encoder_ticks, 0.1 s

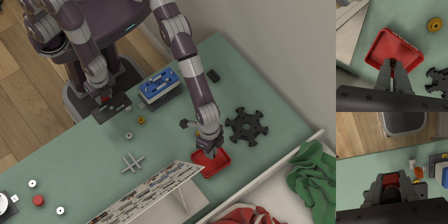R joints -11 5 31 129 0 16 10, 296 -144 131, 0 0 -100, -2 100 0, 31. L joints -13 70 10 39 0 48 35, 656 48 60, 20 -5 -98, -35 93 -12, 12. Torso joints 676. Base. Camera 1169 -433 1833, -37 23 -90, 58 81 -3
1924,2100,2403,3512,2050,2226,2157,31,1897,2849,2165,2494,2049,2593,2441,12,676,0,0,2048

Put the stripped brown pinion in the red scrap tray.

1924,2099,2402,3512,2049,2227,2157,0,1895,2877,2165,2480,2049,2577,2444,0,676,0,0,2048
